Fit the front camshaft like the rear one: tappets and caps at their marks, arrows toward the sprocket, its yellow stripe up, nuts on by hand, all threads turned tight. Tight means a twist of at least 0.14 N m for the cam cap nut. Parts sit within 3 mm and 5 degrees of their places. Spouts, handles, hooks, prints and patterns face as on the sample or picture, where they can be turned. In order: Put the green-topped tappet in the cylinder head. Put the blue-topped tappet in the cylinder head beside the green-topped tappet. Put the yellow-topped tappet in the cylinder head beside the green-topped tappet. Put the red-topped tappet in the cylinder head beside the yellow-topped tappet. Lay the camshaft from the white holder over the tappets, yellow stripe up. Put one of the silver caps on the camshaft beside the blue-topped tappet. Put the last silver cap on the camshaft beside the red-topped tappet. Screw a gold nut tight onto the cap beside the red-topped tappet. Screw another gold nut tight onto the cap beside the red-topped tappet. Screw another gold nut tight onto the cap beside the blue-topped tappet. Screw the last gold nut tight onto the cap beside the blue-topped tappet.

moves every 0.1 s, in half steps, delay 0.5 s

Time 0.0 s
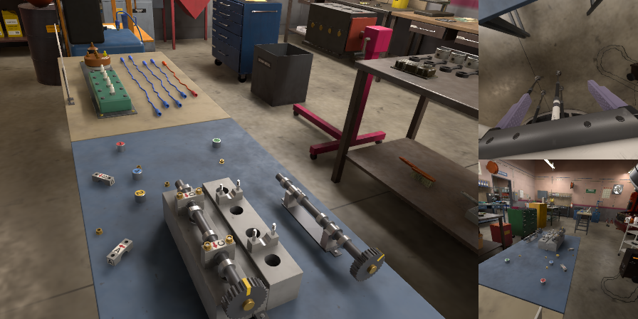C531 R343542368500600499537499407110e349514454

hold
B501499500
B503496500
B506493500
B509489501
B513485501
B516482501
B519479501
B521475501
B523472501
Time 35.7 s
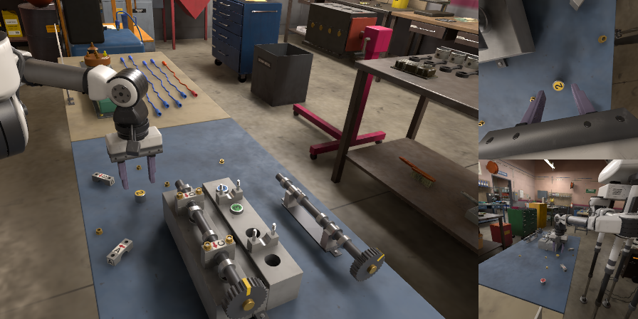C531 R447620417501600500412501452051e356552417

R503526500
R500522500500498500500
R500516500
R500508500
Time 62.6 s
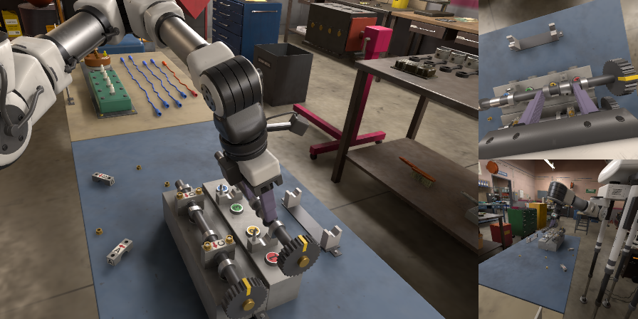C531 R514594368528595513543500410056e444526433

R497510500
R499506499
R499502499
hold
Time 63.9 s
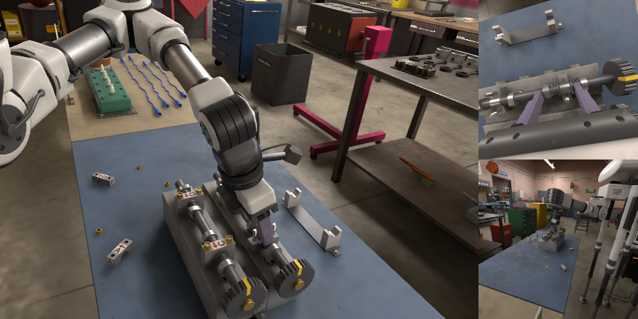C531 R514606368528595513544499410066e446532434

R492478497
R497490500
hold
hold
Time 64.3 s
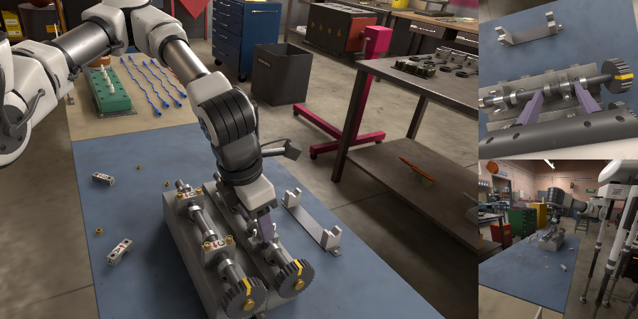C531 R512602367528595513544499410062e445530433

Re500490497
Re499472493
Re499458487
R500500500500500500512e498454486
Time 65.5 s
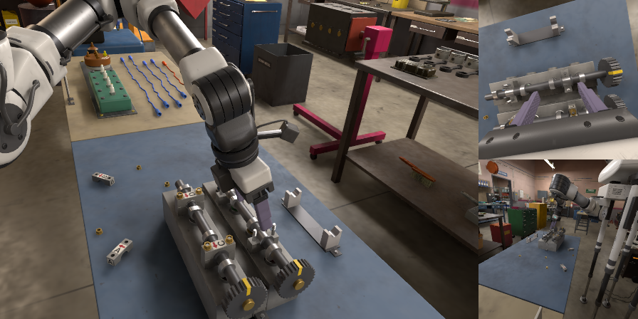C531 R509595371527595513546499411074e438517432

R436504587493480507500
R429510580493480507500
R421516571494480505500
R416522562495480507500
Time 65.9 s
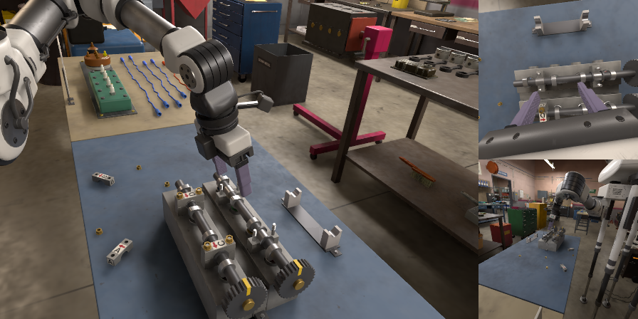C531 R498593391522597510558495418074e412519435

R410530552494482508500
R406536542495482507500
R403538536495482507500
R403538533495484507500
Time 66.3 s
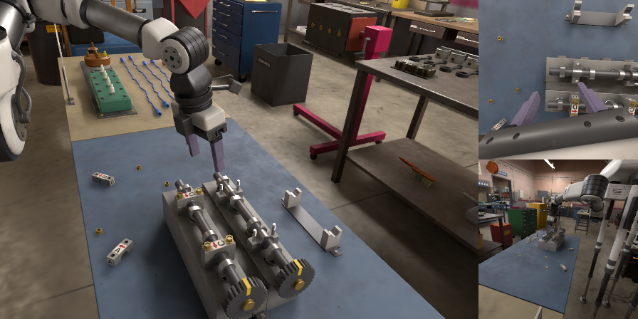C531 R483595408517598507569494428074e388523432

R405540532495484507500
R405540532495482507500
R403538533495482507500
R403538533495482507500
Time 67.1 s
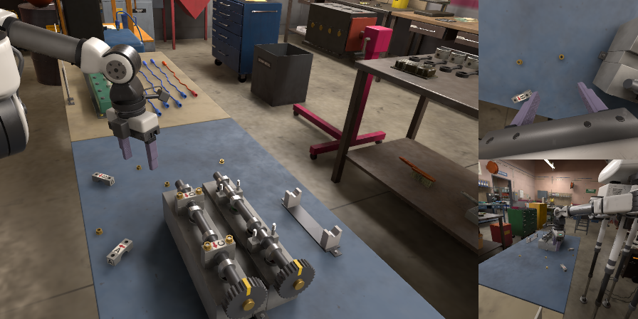C531 R442611426506600503586496450074e352530410

R470512511e496488487
hold
hold
hold
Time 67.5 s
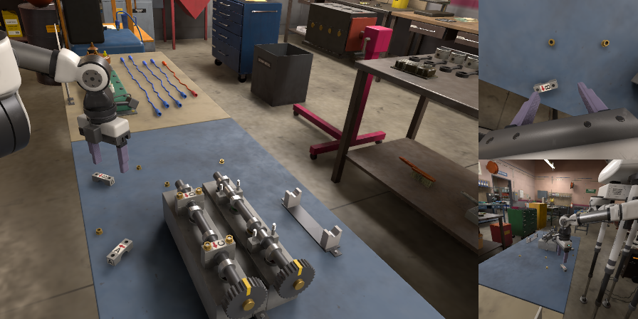C531 R423619433501600501592499460074e343532399

R500500500
R500504500
R500514500500498500500
R503524500
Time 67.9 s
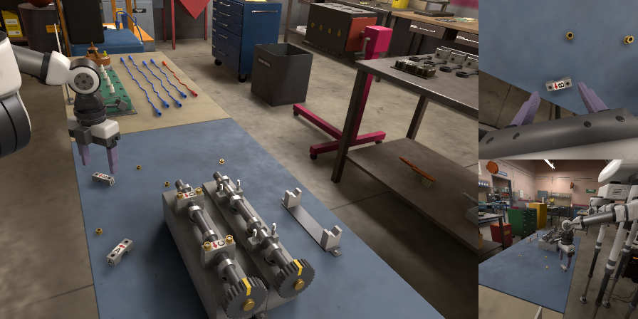C531 R419621434500600500593500462074e342530397

R503530500
R500532500
R500526500
R500518500
hold
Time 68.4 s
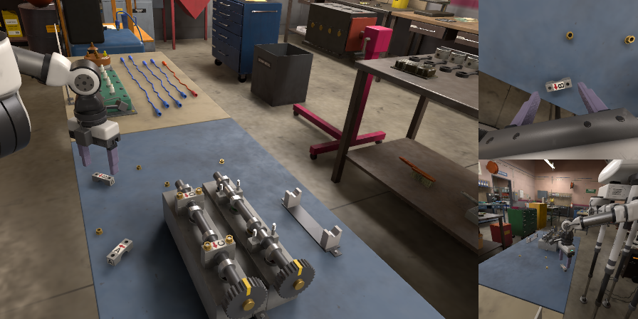C531 R419623434500600500593500463074e342532398

R500502500
hold
hold
R500500500500500500460
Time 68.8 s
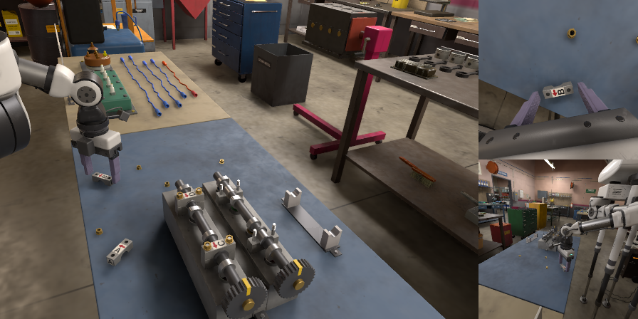C531 R419629434500600500593500463074e343535400

R500500500500500500460
R500500500500500500460
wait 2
R500500500500500500460
R500500500500500500490
R500500500500500500490
R500496500500500500490
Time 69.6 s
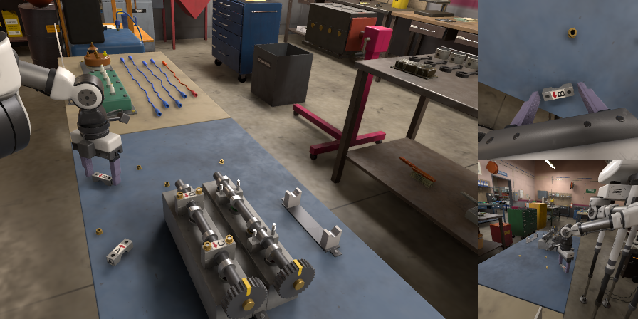C531 R419630434500600500593500463068e343536400

R500480500
R509462498500496500500
R540454491500488500500
R573454482499482501500
R590456480499478501500
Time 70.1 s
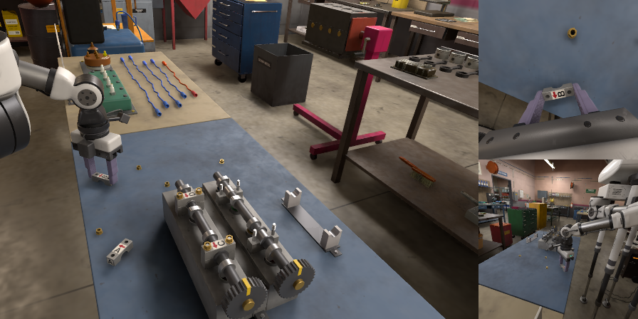C531 R419630434500600500593500463055e343535400

R593458481500476500500
R592456476501474499500
R591456472500474500500
R591456469500474500500
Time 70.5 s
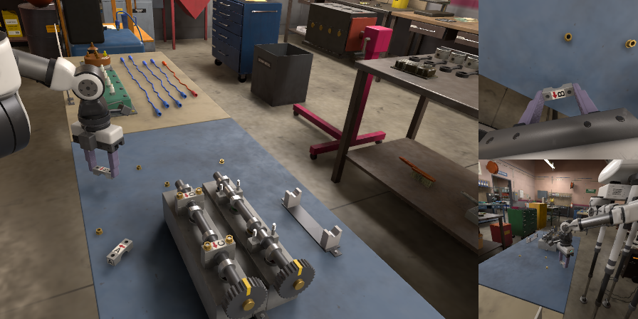C531 R425621433500600500595500469055e347531404

R590456465500474500500
R588458461500474500500
R584458456500474500500
R586462452501474499500e583506541
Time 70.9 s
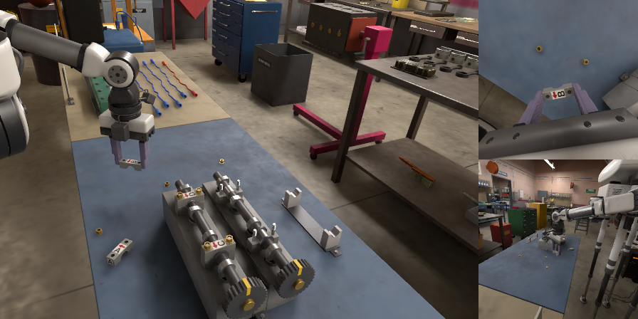C531 R445612428500600500599500487055e361526417

R586468449500474497500e586522541
R587476451499472499500e597504533
R587482451500472500500
R586486449500474500500
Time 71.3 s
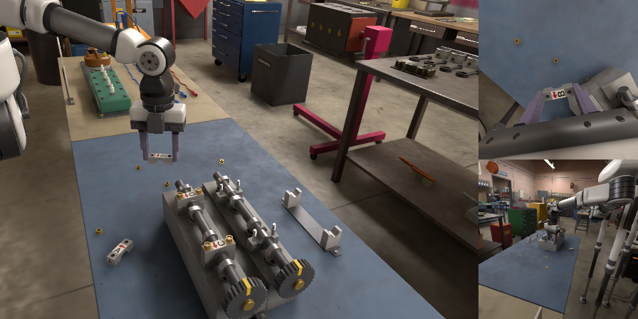C531 R465602419499600500600501506055e380521427

R579490453501476499500e597506512
R560494465501480499500e572528514
R539496478499488499500e545522508
R518498490499494499500e520504501
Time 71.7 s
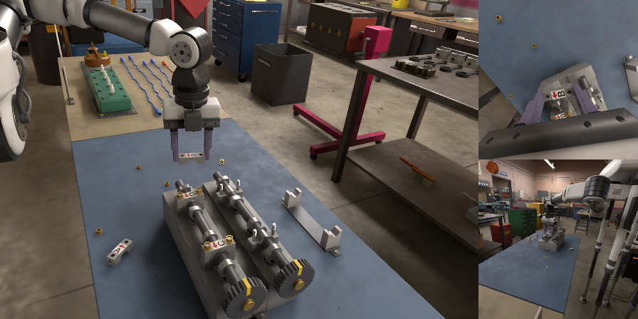C531 R483596408499600500596501527055e401521434

R504500496e507500499
Re500502500
hold
R500502500
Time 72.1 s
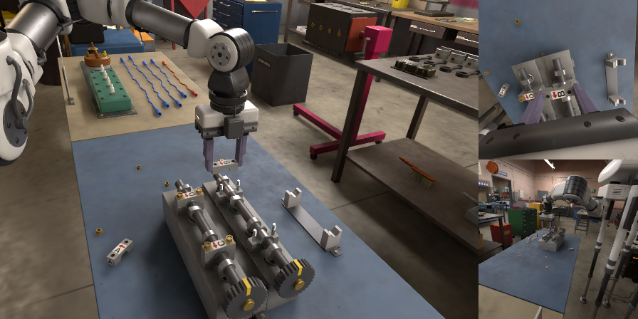C531 R499594399499600500591500542055e417524437

R500514500
R500526500
R500528500
R500524500
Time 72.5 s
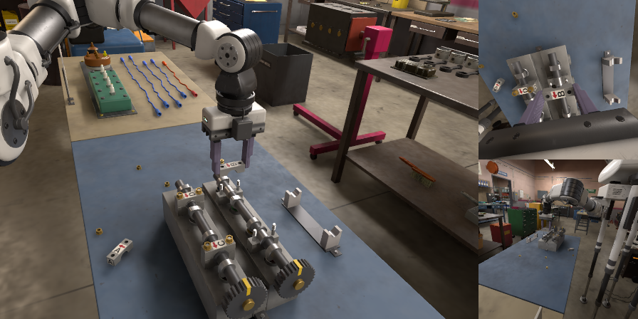C531 R500594398500600500590500543055e418524437

R500518500
R500512500
hold
hold
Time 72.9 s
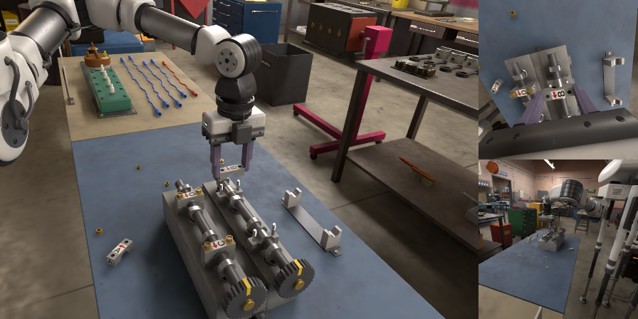C531 R500598398500600500590500543055e419526437

R500502500
R500512500
R500524500
R500524500
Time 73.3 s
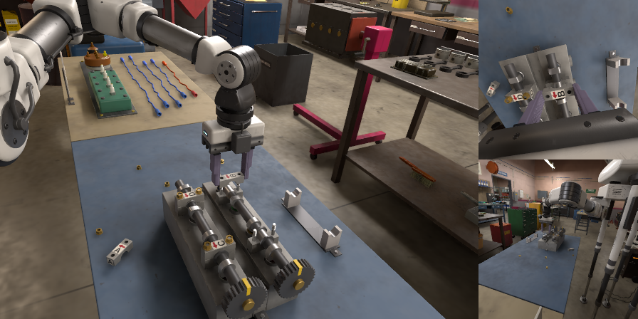C531 R500601398500600500590500543055e419527438

R500520500
hold
hold
R500502500
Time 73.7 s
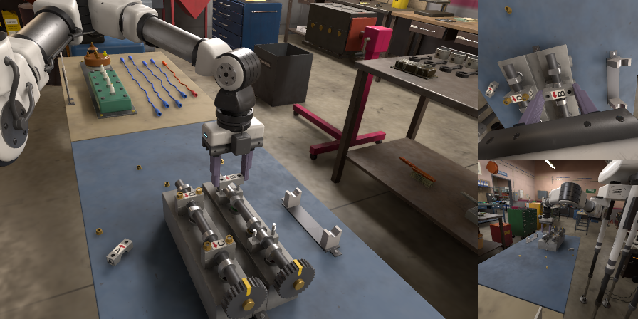C531 R500603398500600500590500543055e420529438

hold
R500502500500500500519
hold
hold
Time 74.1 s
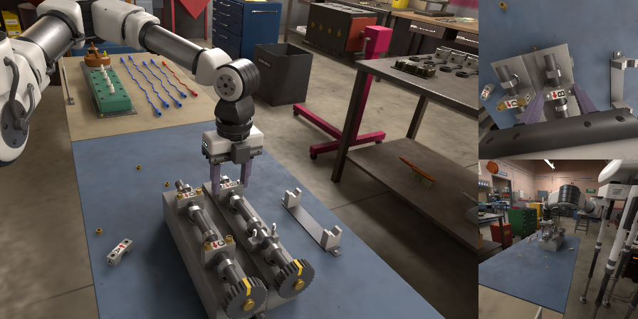C531 R500606398500600500590500543055e420530438

hold
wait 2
R500498500
R500486500
R500472500
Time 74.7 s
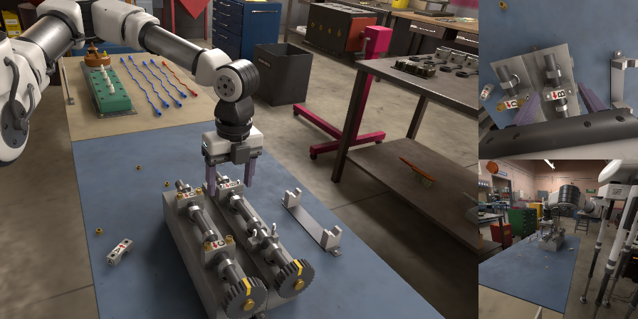C531 R500607398500600500590500543074e420530438

R500456500
R500448500
R500456500
R500470500
R500486500
R500496500
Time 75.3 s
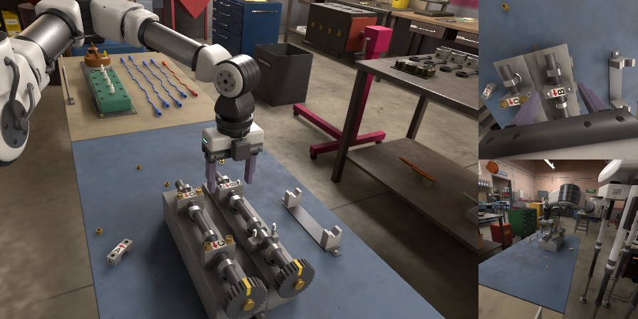C531 R500603398500600500590500543074e419527437

hold
hold
B499502500
B497506500
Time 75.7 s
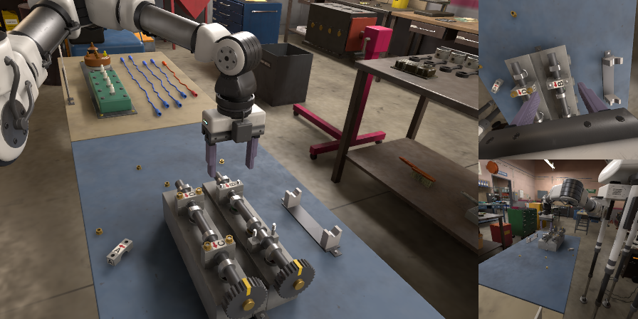C531 R500594398500600500590500543074e418524437

B494512501
B491518503
B488524503
B486529503
B483533504
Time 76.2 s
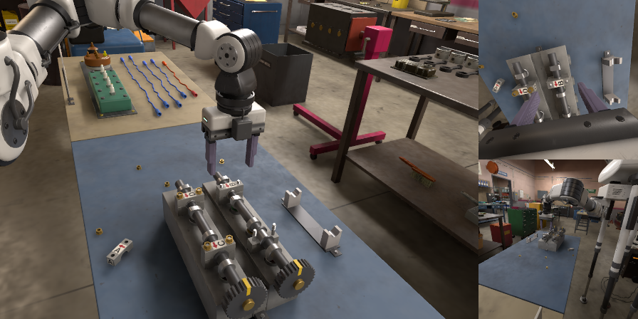C531 R499594398500600500590500543074e417524437

B482536505
B480539505
B480541505
B479541505
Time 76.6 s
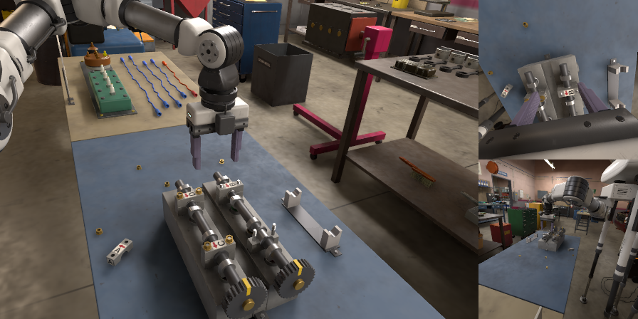C531 R489594405500600500590500544074e406524443

B480541505
B480539505
B482537504
B483533504
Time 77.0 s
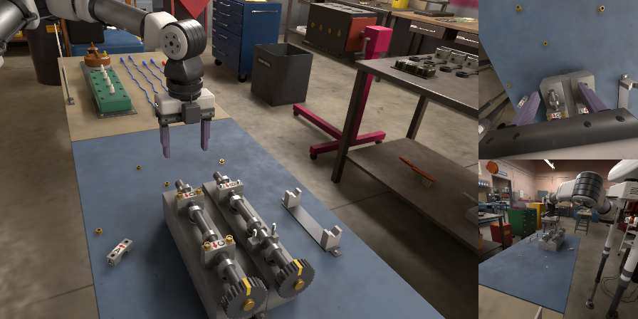C531 R471594415500600500589500545074e388524452

B485529504
B488524503
B491519502
B494513502
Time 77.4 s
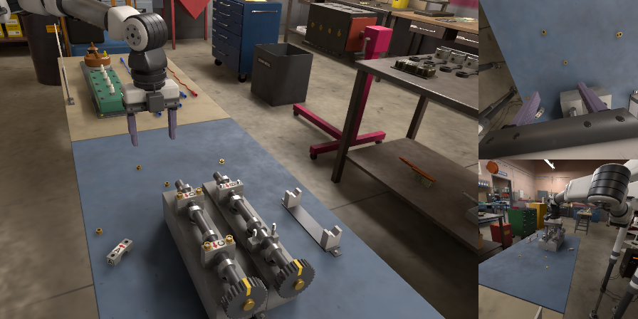C531 R452594425500600500588500547074e369524461

B496507501
hold
hold
hold
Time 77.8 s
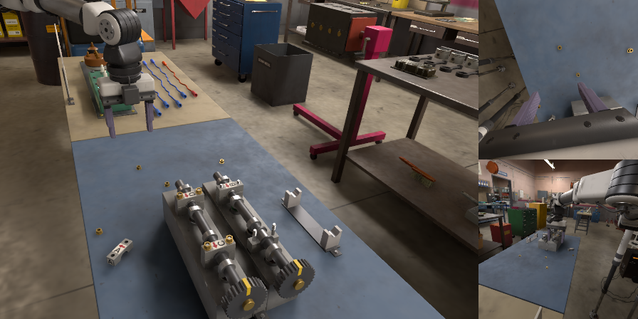C531 R440594432500600500588500547074e356524466

hold
hold
hold
R502504490500512500500
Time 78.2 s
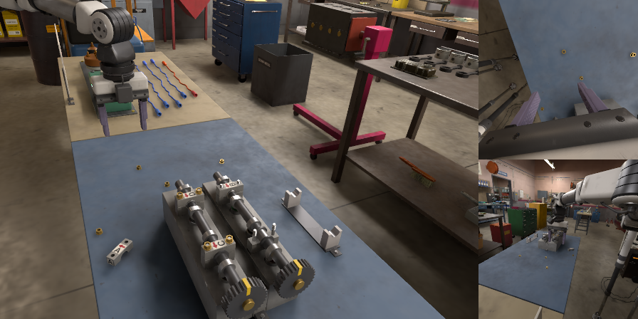C531 R438594433500600500588500548074e354524467

R504510478500528500500
R506518462500544500500
R508522452500558500500
R508524447500564500500
R507524445500566500500
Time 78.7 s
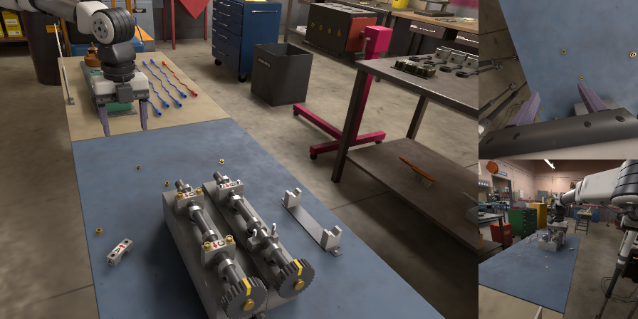C531 R438594432500600500590500545074e355524467

R508526444500568500500
R508526444500568500500
R510526445500568500500
R508524444499568501500
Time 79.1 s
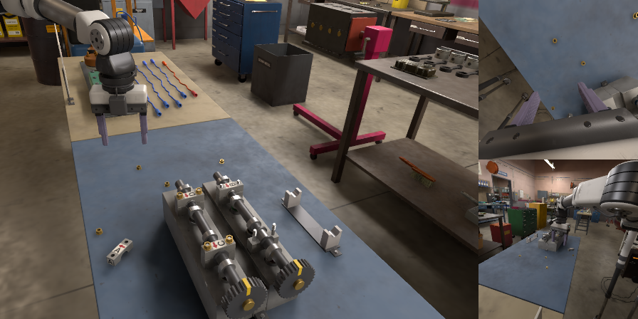C531 R440599422500600500600500506074e362528468

R508524444499568501500
R508524444500568500500
R510526445499568499500
R508526444500566500500
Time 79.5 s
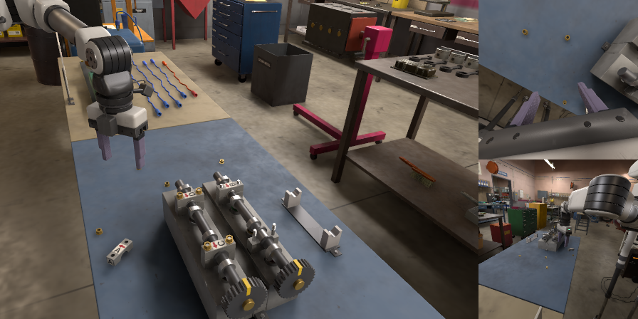C531 R441604410500600500590500456074e372532468

R508524444500566500500
R508524444500568500500
R508526447500568500500
R508526447500568500500
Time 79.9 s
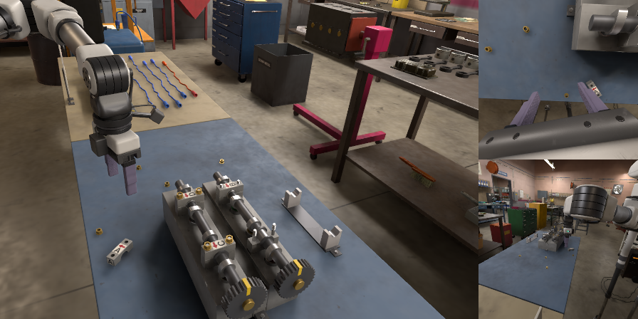C531 R443610398500600500556500417074e384536466

R508524447499566501500
R508522449499560501500
R506516462499546499500
R504510475499530499500
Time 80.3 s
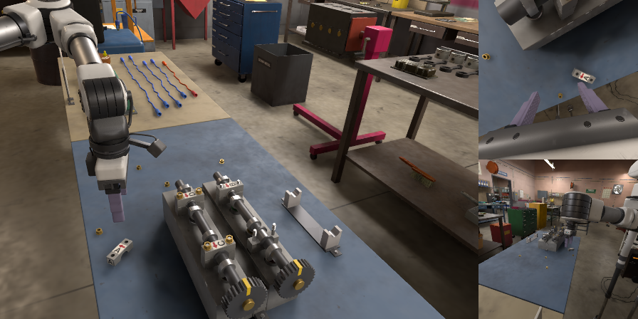C531 R445615386500600500508500400074e397540461

R502506487500514500500
R502502496500504500500
hold
hold
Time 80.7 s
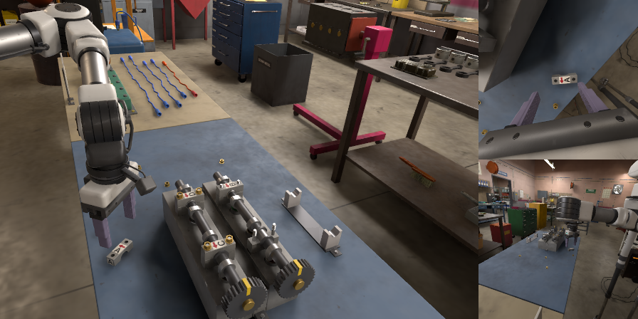C531 R447620375500600500465500406074e408543455

R500512497
R500524494
R499532496
R500532497
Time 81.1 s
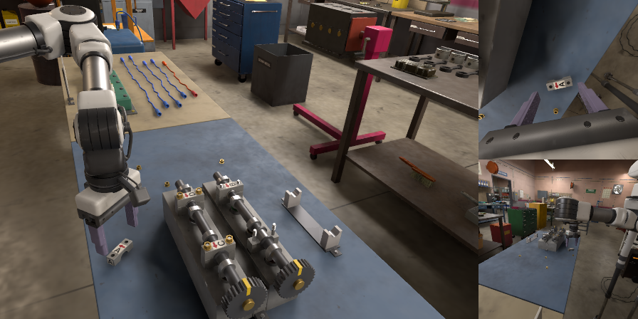C531 R447621373500600500459500409074e409543454

R500526500
R500518500
R500510500
hold
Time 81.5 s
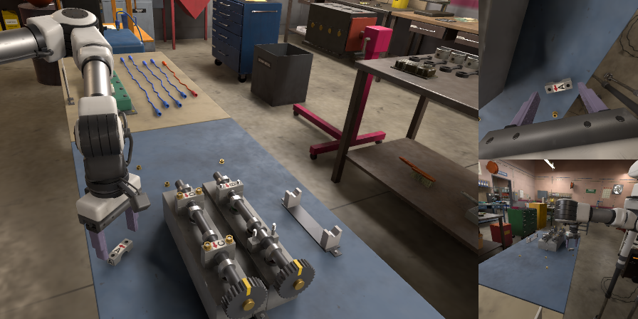C531 R447625373500600500459500409074e410545454

hold
R500500500500498500460
R500500500500498500460
R500500500500500500460
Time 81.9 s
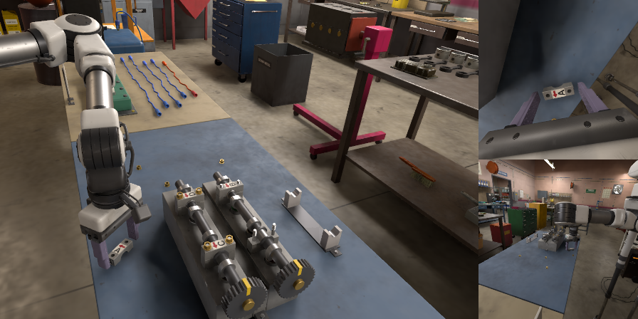C531 R447630373500600500459500409074e411548453

hold
R500500500500500500460
R500500500500500500460
R500496500500500500490
R500480500500500500490e496494504
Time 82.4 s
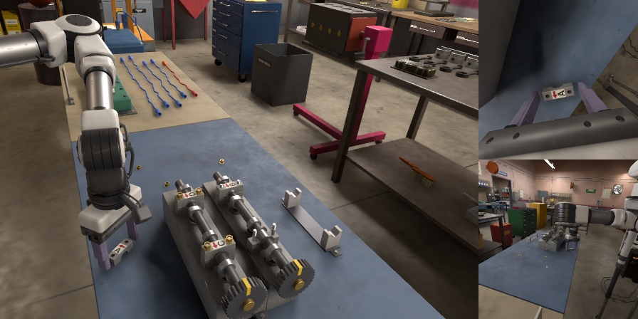C531 R447630373500600500460500408074e411548453

R506460500500494500490e497486500
R530446497500470500500e506478495
R553438496500448500500e516476485
R564436493500436500500
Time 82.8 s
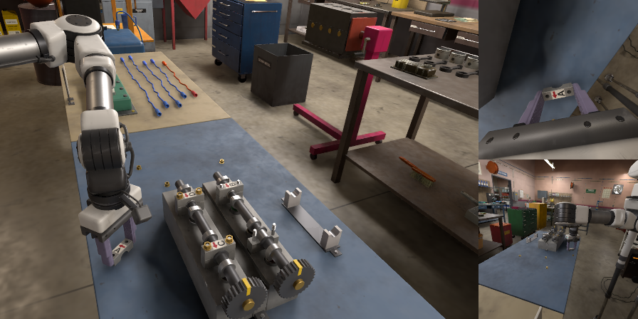C531 R447630373500600500460500409055e411548453

R567438493500432500500
R567438493501430499500
R568440492501430499500
R570444494500432500500
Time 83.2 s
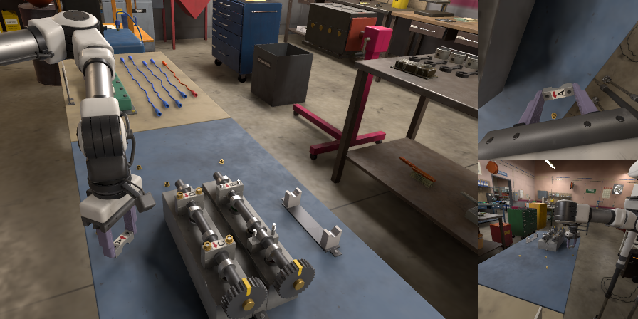C531 R451620372500600500474500403055e412543452

R568452495500432500500
R567460493501430499500
R568468492500430497500
R567478493499432499500
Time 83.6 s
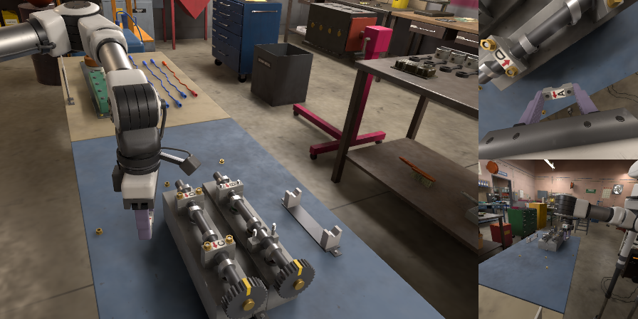C531 R465607371500600500525500403055e418537446

R568486495500432500500
R568492495501432499500
R567498493501430499500
R567500493501430499500
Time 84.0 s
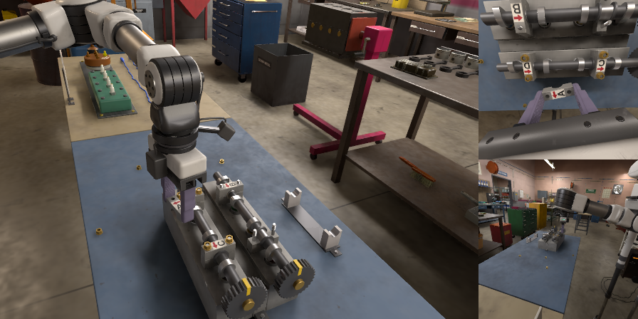C531 R480596369500600500570500429055e424532439

R567502493501432499500
R566500492500434497500
R561500493500438497500
R547500495500452497500
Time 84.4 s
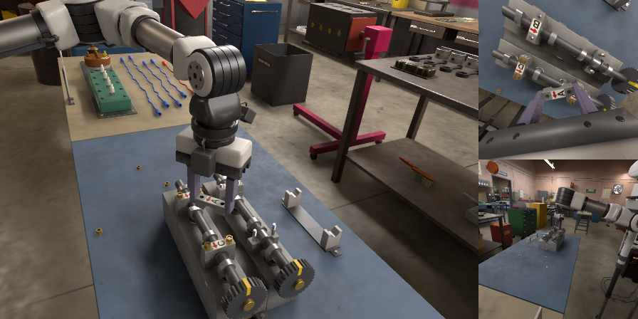C531 R495594368500600500596500473055e431531429

R530502497500468500500
R516502499500484500500
hold
hold
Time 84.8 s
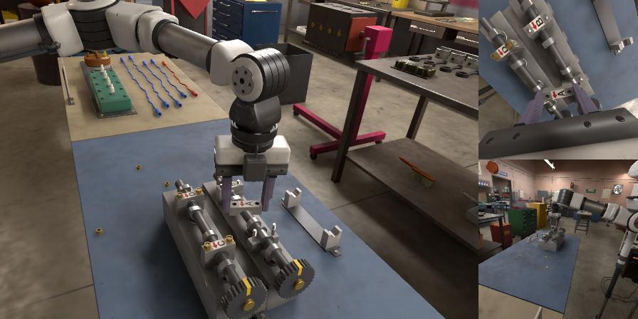C531 R509594366500600500597500524055e437532419

hold
R499510496
R499524493
R499528493
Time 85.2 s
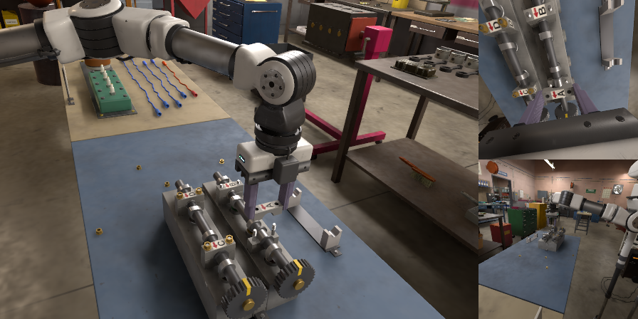C531 R515594365499600500590500544055e439533415

R500526497
R500520500
R500514500
R500506500
